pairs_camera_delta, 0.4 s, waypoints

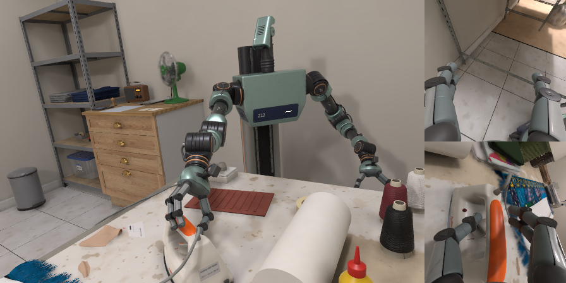R -50 186 612, -7 75 -65, -69 -51 -52, 46, tips 0 -32 146, 12 31 146, -12 31 147. L 681 209 1177, -16 75 -65, -98 -4 20, 126, tips 0 75 145, 12 -74 147, -12 -74 147. Camera 1162, -10 -96 -26

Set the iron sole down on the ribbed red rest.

R: position x=-1 y=+11 z=-9 rotation rx=+0.0 ry=+0.0 rz=+0.1 grip=-1 thumb thumb_x=+0 thumb_y=+0 thumb_z=+0 index index_x=+0 index_y=+0 index_z=+0 middle middle_x=+0 middle_y=+0 middle_z=+0 | L: position x=+0 y=+0 z=+0 rotation rx=+0.0 ry=+0.1 rz=+0.0
